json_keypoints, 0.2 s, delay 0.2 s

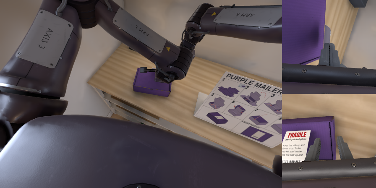R 589 -69 161, -1 11 -99, 7 -99 -11, 36. L 526 22 186, 69 15 -70, 71 4 71, 0. Base. Camera 119 16 630, 45 12 -88, 26 -97 0
{"right": {"points": [590.5, -82.6, 280.6, 587.5, -41.6, 164.4, 591.1, -97.1, 158.2]}, "left": {"points": [442.7, 3.6, 270.9, 533.0, 22.5, 193.4, 518.7, 21.6, 179.3]}, "base": [0.0, 0.0, 0.000]}

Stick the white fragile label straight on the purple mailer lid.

{"right": {"points": [590.7, -81.9, 280.8, 587.7, -41.1, 164.6, 591.4, -96.6, 158.5]}, "left": {"points": [441.8, 3.9, 260.6, 532.0, 22.8, 183.2, 517.8, 22.0, 169.0]}, "base": [0.1, -0.2, 0.000]}
